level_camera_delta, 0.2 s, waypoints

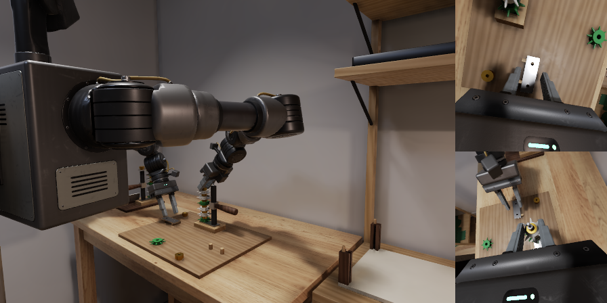R -91 247 1081, -52 71 47, 67 0 74, 29. L -233 360 1122, 31 90 -29, -67 0 -74, 41. Base. Camera 418, 0 11 99, 100 2 0

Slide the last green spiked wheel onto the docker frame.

R510490490 L501499500 B500500500
